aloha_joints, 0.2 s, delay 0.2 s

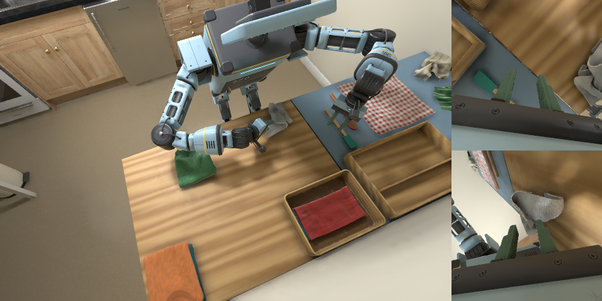R joints 99 46 -78 119 122 -50 39, 373 -21 875, -32 83 -47, 6 -48 -88, 32. L joints 131 50 -86 105 102 -84 -3, 522 205 941, 8 -24 -97, -85 -52 6, 37. Torso joints 324. Base. Camera 847 -376 1704, -45 13 -88, 36 93 -5
[2.288, 0.877, -1.508, 1.836, 1.782, -1.473, -0.046, 0.34, 1.734, 0.811, -1.364, 2.081, 2.137, -0.867, 0.675, 0.29, 0.324, 0.000, 0.000, 0.000]

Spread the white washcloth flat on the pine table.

[2.288, 0.877, -1.508, 1.836, 1.782, -1.473, -0.046, 0.34, 1.713, 0.744, -1.416, 2.102, 2.033, -0.786, 0.745, 0.26, 0.324, 0.000, 0.000, 0.000]
